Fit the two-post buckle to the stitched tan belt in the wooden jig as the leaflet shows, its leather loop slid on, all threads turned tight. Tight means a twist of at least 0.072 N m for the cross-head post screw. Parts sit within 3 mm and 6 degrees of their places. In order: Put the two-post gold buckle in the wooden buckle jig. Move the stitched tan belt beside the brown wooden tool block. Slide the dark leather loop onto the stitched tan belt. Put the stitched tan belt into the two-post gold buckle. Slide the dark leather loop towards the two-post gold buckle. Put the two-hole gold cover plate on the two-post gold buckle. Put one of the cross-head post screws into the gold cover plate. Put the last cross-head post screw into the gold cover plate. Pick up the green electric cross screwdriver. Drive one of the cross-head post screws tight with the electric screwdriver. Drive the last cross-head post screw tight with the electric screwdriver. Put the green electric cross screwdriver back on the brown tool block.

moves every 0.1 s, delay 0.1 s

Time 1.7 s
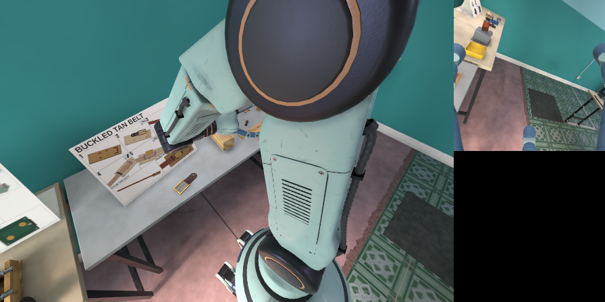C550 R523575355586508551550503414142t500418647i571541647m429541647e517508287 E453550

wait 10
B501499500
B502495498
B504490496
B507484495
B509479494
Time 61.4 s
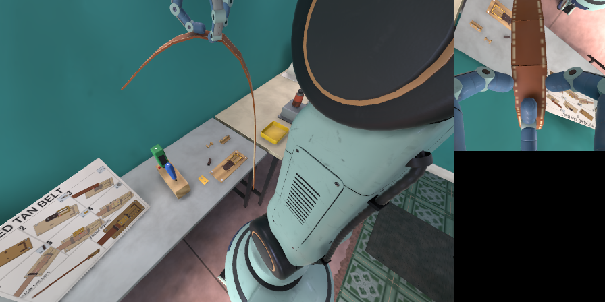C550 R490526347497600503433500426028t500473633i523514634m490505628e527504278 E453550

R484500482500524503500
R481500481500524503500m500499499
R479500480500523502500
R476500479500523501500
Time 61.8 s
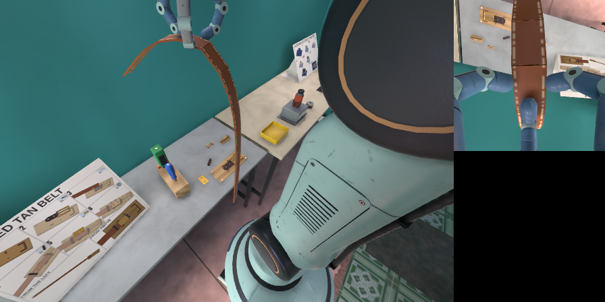C550 R481526338495600505409497458028t500473633i523514634m490505627e530504274 E453550

R476500480499522501500
R485500488499514500500
R495500496
hold
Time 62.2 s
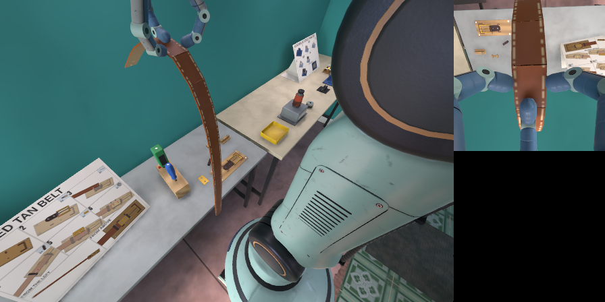C550 R476527333496600505404497474028t500473633i523514634m490505627e531504275 E453550

hold
R500499500
hold
hold
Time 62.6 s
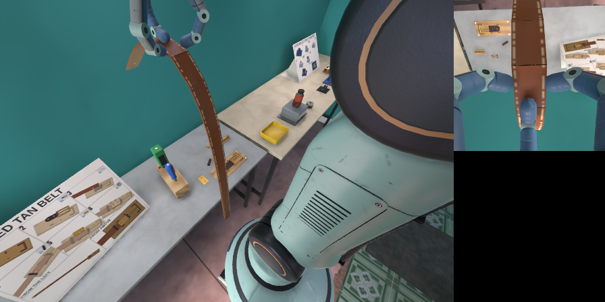C550 R476526333495600505404497474028t500473633i524514634m490505627e531504275 E453550

R491500493499506500500t500509495i491488493m500501501
R479500483498515500500
R470500477497520500500
R468500475497521500500
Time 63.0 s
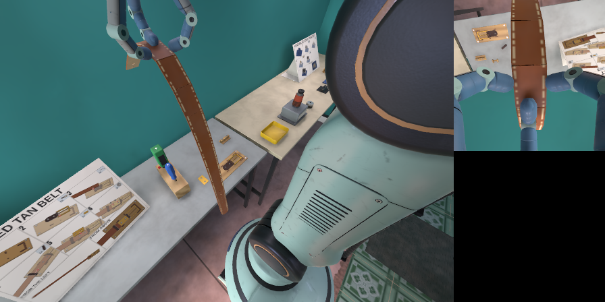C550 R466526326496600503400497496028t500473633i524514634m490505627e529504277 E453550

R467501475496520500500
R466500473495520500500
R466501473494520500500
R465501472494519501500
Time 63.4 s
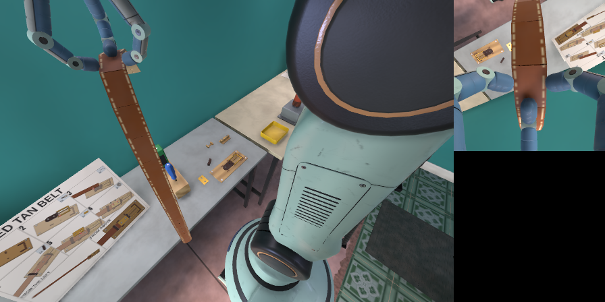C550 R452527314497600497403498526028t500473633i524514634m490505627e522505281 E453550

R464502471493518501500
R464502471493518501500
R463502471492517501500
R463502470492517501500
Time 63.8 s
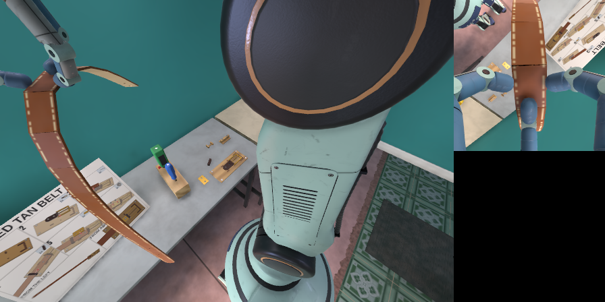C550 R438527303495599489412500548028t500473633i524514634m490505627e512507284 E453550

R464503469492517502500
R464504469491516502500
R463504469491515502500
R462504469492515502500
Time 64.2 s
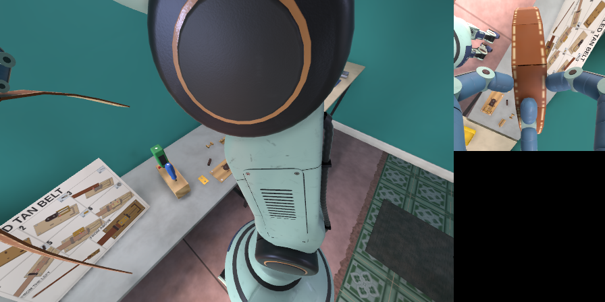C550 R422529289490597480426506567028t500473633i524514634m490505627e502510284 E453550

R462504467491515502500
R463505467491515503500
R463505468492514503500t500510495m501500499
R463505468492514503500
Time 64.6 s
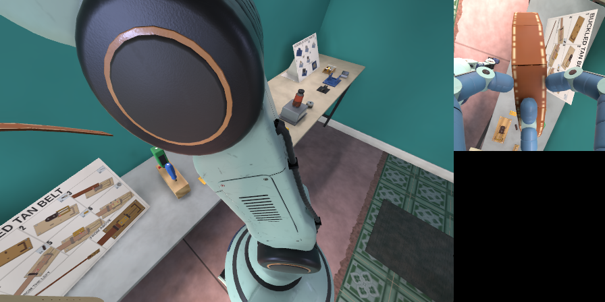C550 R406530275482594472442513580028t500473633i524514634m490505627e492514282 E453550

R464505469492513503500
R467505471493512503500
R471504475493510503500t500509496i490488492m499500501
R474504478494509503500
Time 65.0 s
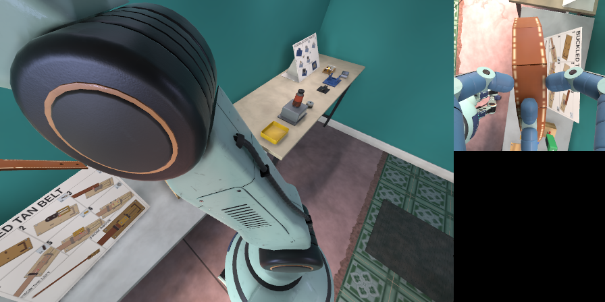C550 R390533261473590466458521588027t500473633i524514634m490505626e483518279 E453550

R477503481495508503500
R481503483496507502500
R485502486497505502500
R488501489497504501500
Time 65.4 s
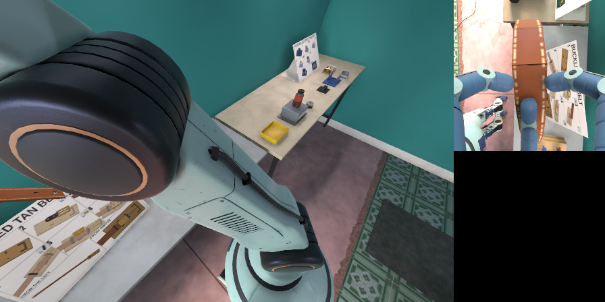C550 R382534254468588464466525591027t500473634i524514634m490505626e479521277 E453550

R492501492498503501500
R495501496
R498499498499501501500
hold
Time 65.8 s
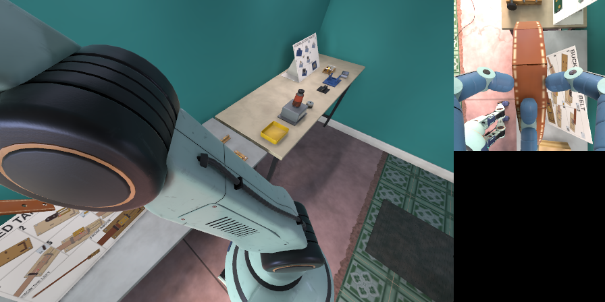C550 R380534252466587464468526591027t500473634i524514634m490505626e477522276 E453550

hold
hold
E504500
E522503
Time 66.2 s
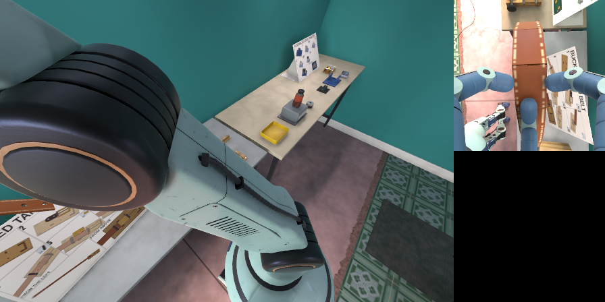C550 R380534253466587464469526591027t500473634i524514634m490505626e477522276 E453550

E552507
E586511
E615515
E633517
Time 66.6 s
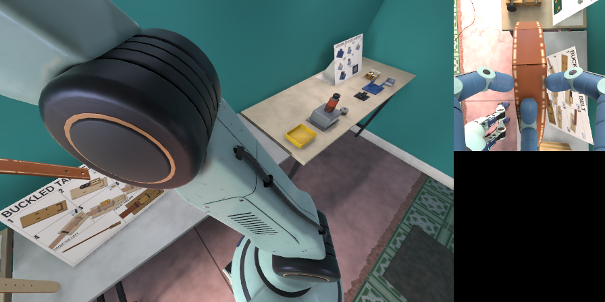C553 R396533296455587479505526596027t500473634i524514634m490505626e495521282 E475553

E636517
E624516
R500500500 E598513
Rt500509495m499501502 E562508
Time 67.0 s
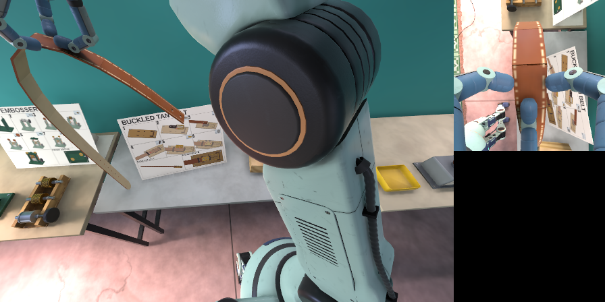C556 R437532338450587502548526584027t500473634i524514634m490505626e518520280 E502557

hold
hold
hold
hold
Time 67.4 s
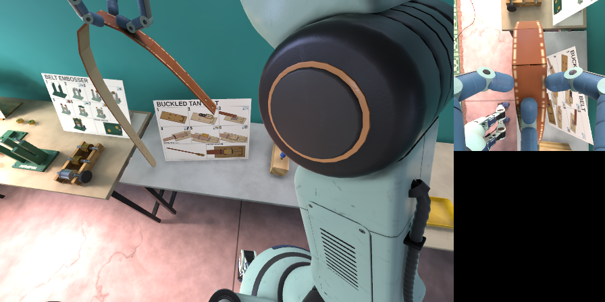C557 R449532344451587507557526578028t500473634i524514634m490505627e523520278 E508557

hold
hold
R500502500i489488491
R500504500
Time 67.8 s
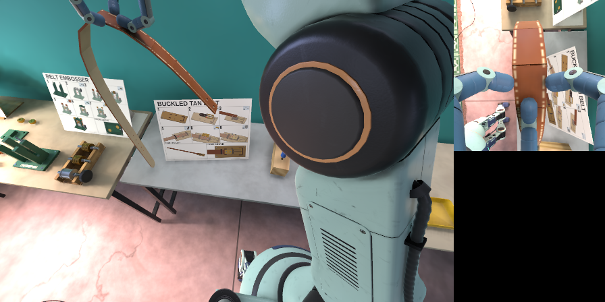C557 R449533344451587507557526578028t500473634i524514634m490505627e524519278 E509557

R501508500
R502512500
R507515499500500499500
R514516498
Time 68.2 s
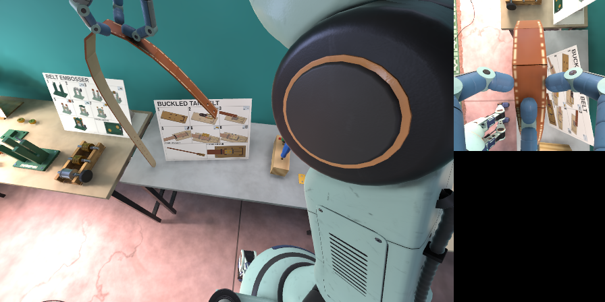C557 R450538344451587507557526578028t500473634i523514634m490505627e527517275 E509557

R523516497500500499500
R531514496500500499500m500501500
R538513495500500498500
R543514494
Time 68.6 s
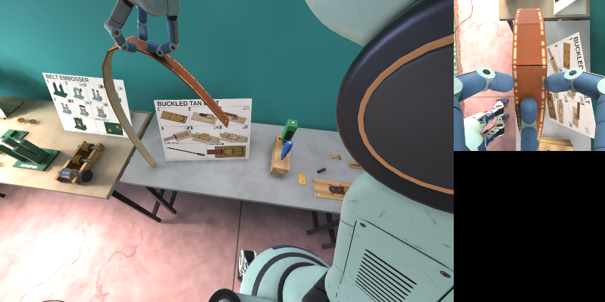C557 R462544343453588507557525578028t500473634i523514634m490505627e536510267 E509557

R547515493499500498500
R548515493499500497500
R549517493499500496500
R548519493499500495500
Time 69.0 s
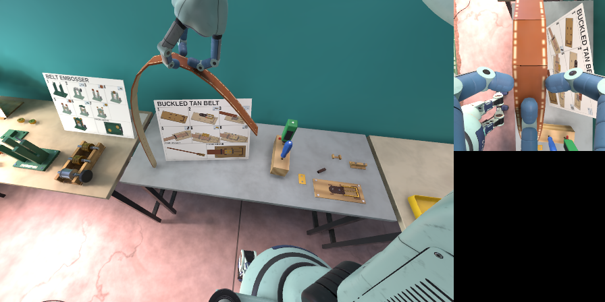C557 R483552339455589506558524578028t500473634i523514634m490506627e546506257 E509557

R547521494499500494500
R545523494499500493500
R543526494499500492500i491488493
R541529494499500490500
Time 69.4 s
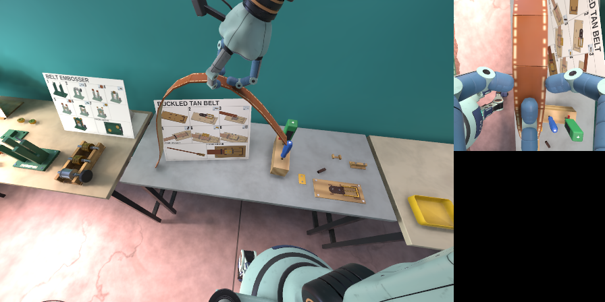C557 R503562337463593506560519578028t500473634i523515633m490506627e551504250 E509557

R540533495498500489500
R537535496498500488500
R534537496498500487500
R532538495498500486500
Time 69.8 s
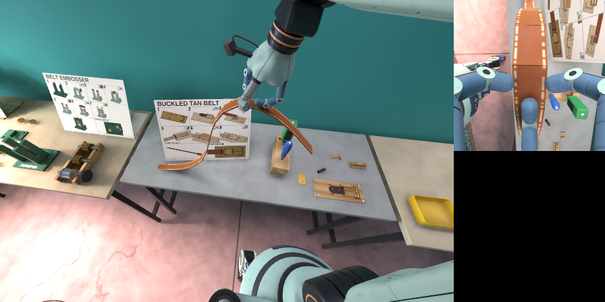C557 R522580334482598502563510577028t500473634i523515633m490506627e552504249 E509557

R530539495498500486500
R529541496499500486500
R527542497499500487500
R525543497499500487500
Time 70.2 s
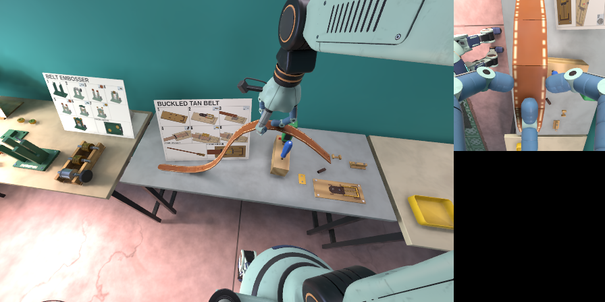C557 R534596332499600500564501577028t500473634i523515633m490506627e551504253 E509557

R523544497498500487500
R521546497499500489500
R519548498499500491500
R518549497499500492500
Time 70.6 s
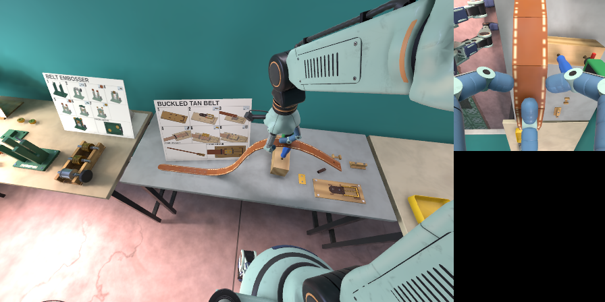C557 R544616331515599497563492577028t500473634i523515633m490506627e549507262 E509557

R516549498500500493500
R514550498500500495500
R511551498500500497500
R508552499500500498500i492487493
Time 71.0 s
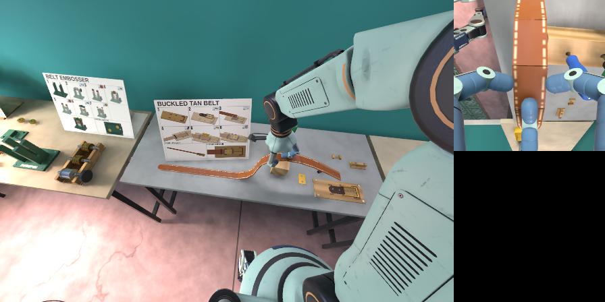C557 R550638330523597496563488577028t500473634i522515633m490506627e547513276 E509557

R503553500501500498500
R498553500
R493552501
R490552501
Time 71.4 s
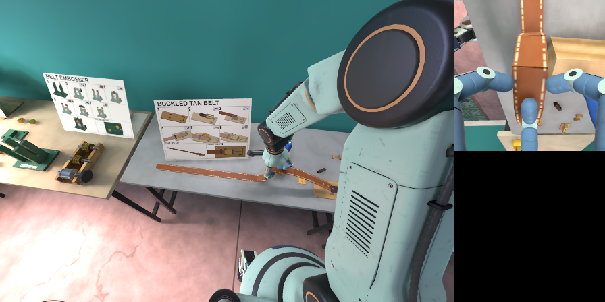C557 R551661330525597496562487577027t500473634i522515633m490506627e544524292 E509557

R489549501
R490547502t500509497i494488497m500500501
R492538502t500506498i497492500m497502503
R494531501i495493499
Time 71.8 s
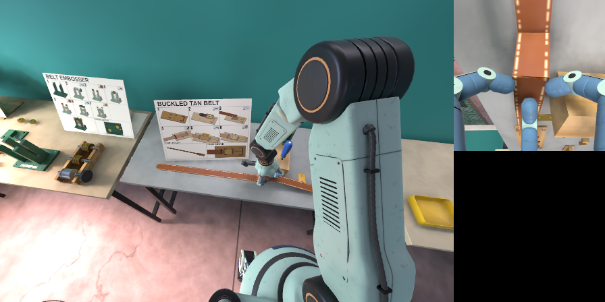C557 R547679331524597497563487577025t500476631i519516632m490506628e539537304 E509557

R496523501i494492497m498501501
R498513501t500506498i492492495
Ri490492494m502499499
R500501500
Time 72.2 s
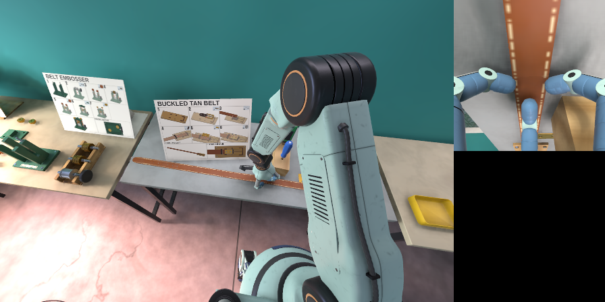C557 R546685331525597497562487577027t500475633i520515634m488507629e538543308 E509557

Rt500507497i489491493m503498499
Rt500506497i491492494m500499500
Rt500504498i493493495m497501501
hold
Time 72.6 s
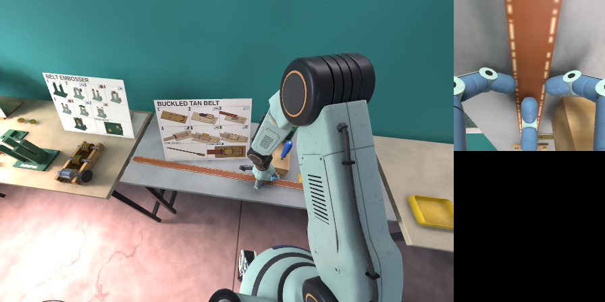C557 R546685331525597497562487577026t500476633i520516633m489506629e538542308 E509557

hold
R498500502500500500500
R496500503500499500500
R496500503
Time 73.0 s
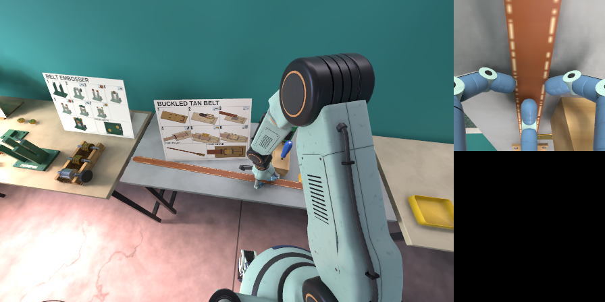C557 R545685331525597497562487578028t500475633i520515633m487507630e537543308 E509557

R496500502500499500500
hold
R499500501
hold
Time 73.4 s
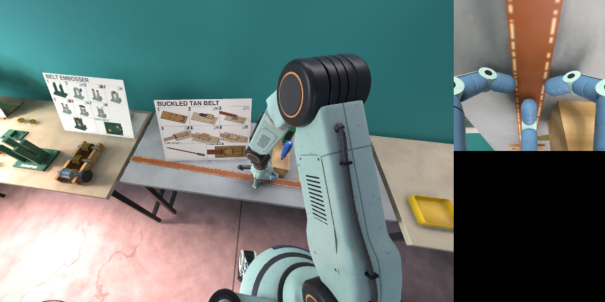C557 R544685332525597497561487578028t500475633i520515633m487507630e537543308 E509557

hold
Rt500504498i494494496
Rt500502499i497497498
Rt500499500i501500500
Rt500497500i502501500m498501500
Rt500495500i504502500m496503500
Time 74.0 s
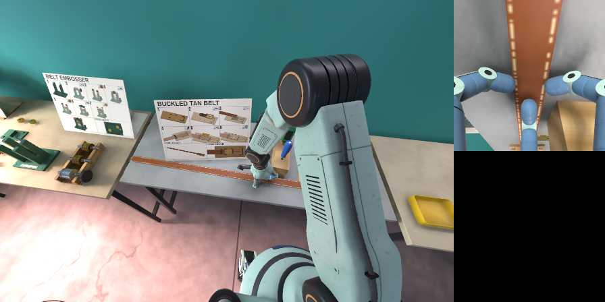C557 R544685332525597497561487578029t500474633i520516633m487507630e537543308 E509557

Rt500492501i508503500m489506501
Rt500496499i506501499m489506502
Ri503499499m491505502
Rt500501499m495503502
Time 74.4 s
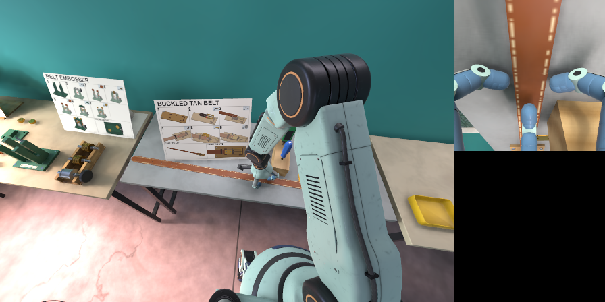C557 R544685332525597497561487578045t500468633i527517632m476513631e537543308 E509557

R500499500t500501500i500498500
hold
R500495500
R500489500
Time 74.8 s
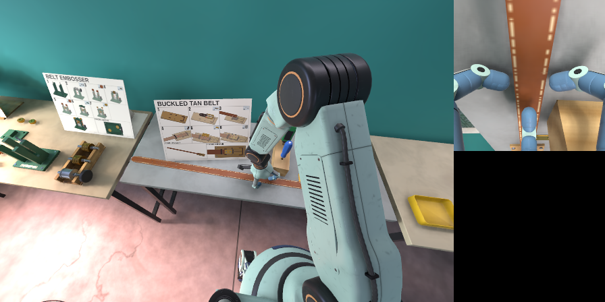C557 R544685332525597497561487578046t500469633i527516632m474515632e537542307 E509557

R500484500
R500483500
R500488500
hold
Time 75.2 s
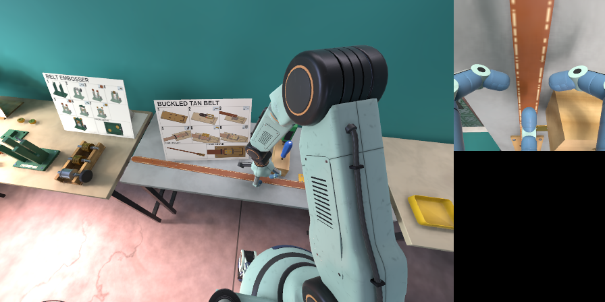C557 R544678332525597498561486578046t500469633i527516632m474515633e538537304 E509557

hold
R500500500
R500499500
R500499501
R500499501e503502494
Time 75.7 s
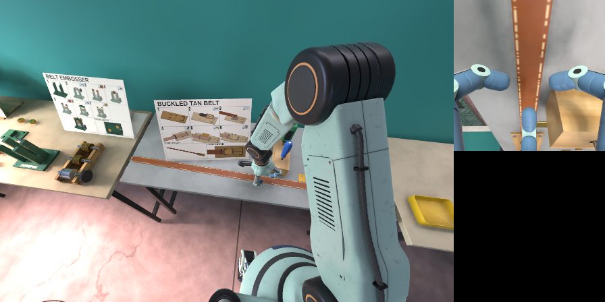C557 R544678332525597497561487578046t500469633i527516632m474515633e538537303 E509557

Re504504490
Re505506487
Re505504486
Re505506485
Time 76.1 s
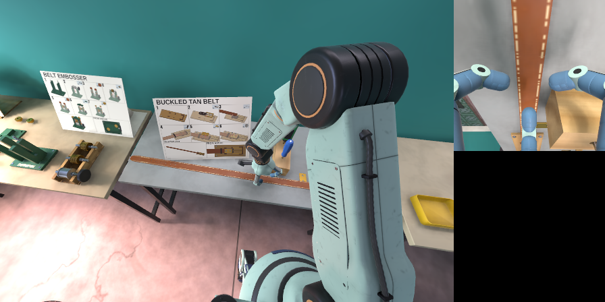C557 R544674332525597497561487578046t500469633i527516632m474515633e540535298 E509557

Re505508484
R500499501e505509483
Re505509483
Re504510484
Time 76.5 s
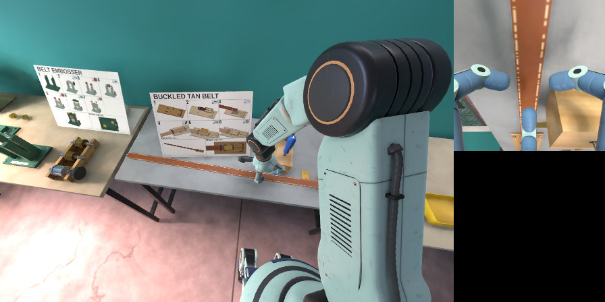C557 R544665331524597498561487578046t500469633i527515632m474515633e542530291 E509557

Re504510485
Re504510486
R500500500e503511487
Re503511487
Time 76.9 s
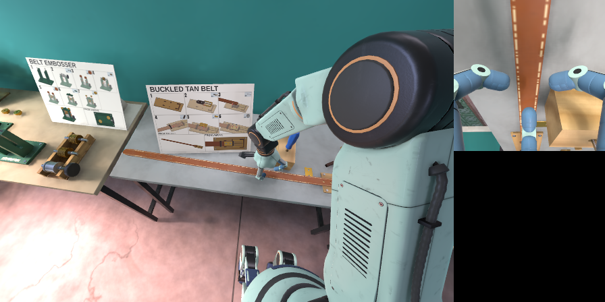C557 R544656331524597498561487578046t500469633i527515632m474515633e543525283 E509557

Re503511487
Re503512488
Re503512488
Re503511489
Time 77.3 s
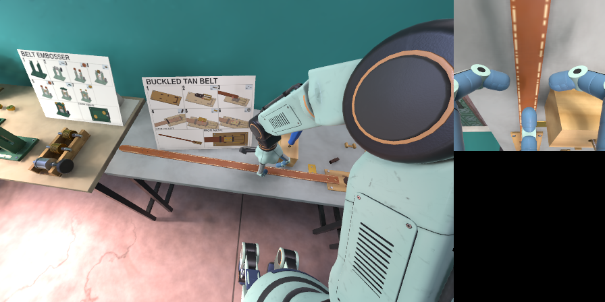C557 R544647330525597498561487578046t500469633i527515632m474515633e545521277 E509557

R500501500e502510492
Re502508494
hold
Re501504498
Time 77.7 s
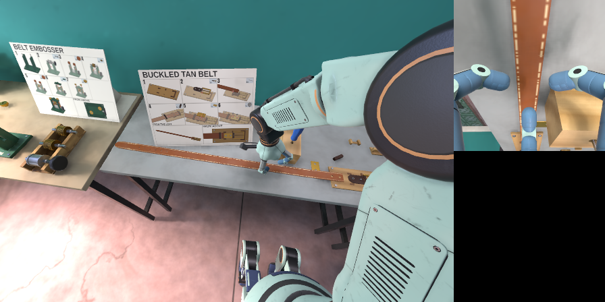C557 R544641329525597497561487578046t500469633i527515632m474515633e545518274 E509557

hold
hold
hold
hold
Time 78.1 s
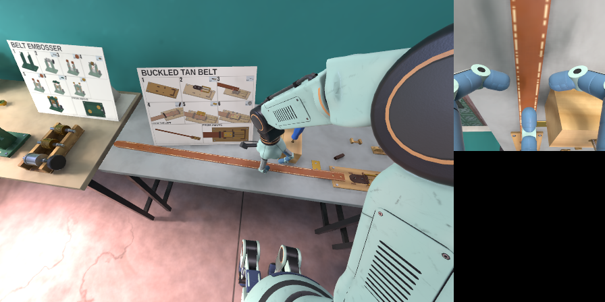C557 R544640329525597497561487578046t500469633i527515632m474515633e546518273 E509557

hold
R504497496500498501500t500498501i504502504m496503504
R509493491500494502500t500495504i505503505m495503505
R517493483502487504500t500496504
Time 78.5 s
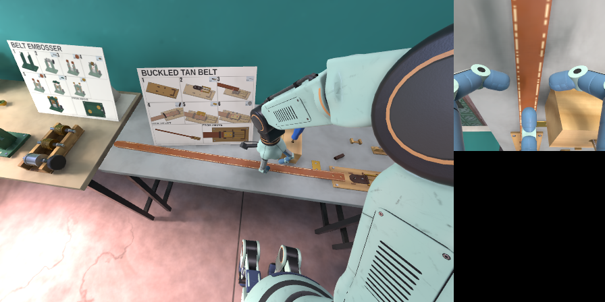C557 R545639327523597498558487581051t500467634i530517635m471517636e547516270 E509557

R524495477504480506500
R528498478505477507500
R530499483506477506500
R529499490506478503500
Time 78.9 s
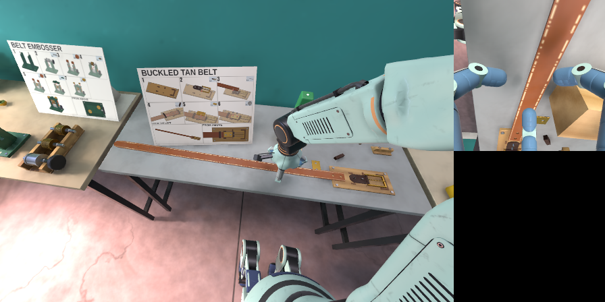C557 R555637320514598510534485593056t500465637i532518637m469518637e553509257 E509557

R528499495506478501500t500499500
R527500499504478499500t500499501
R526500501503478497500
R525500503502478495500
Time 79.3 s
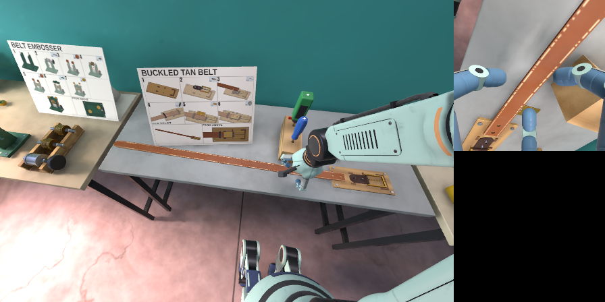C557 R567637319508597522503478598056t500464638i532518637m469518637e556508253 E509557

R526500504501478494500
R527500505499477494500
R527500506499476493500
R527499508499476493500
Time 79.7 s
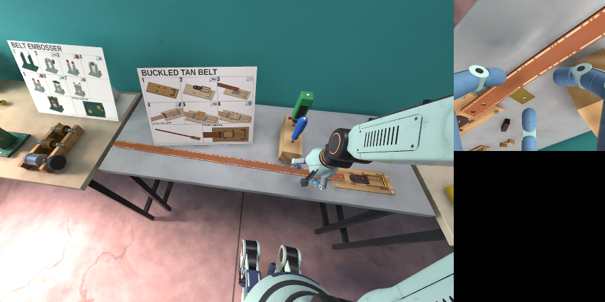C557 R580637321508596525464479591056t500464638i532518637m469518637e559508254 E509557

R527499509498476493500
R527500511498475493500
R527500512498474493500
R527500514497475495500
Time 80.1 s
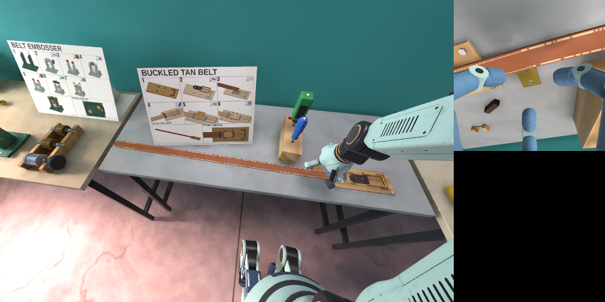C557 R590637325508596525435486575056t500464638i532518637m469518637e562511259 E509557

R527500517496474497500
R527500520497474499500
R527500521498475501500
R527501523499475502500
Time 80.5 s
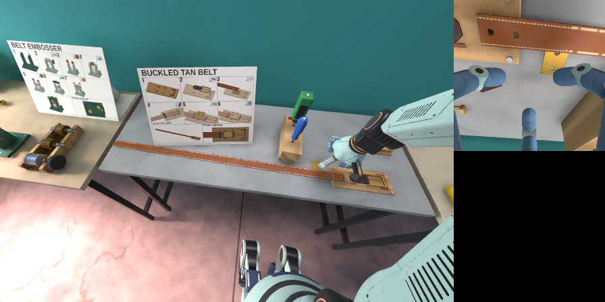C557 R602636332502597523411491545056t500464638i532518637m469518637e570516266 E509557

R526503524500477503500
R523506521501481502500
R518509516502486501500
R510510510502492500500
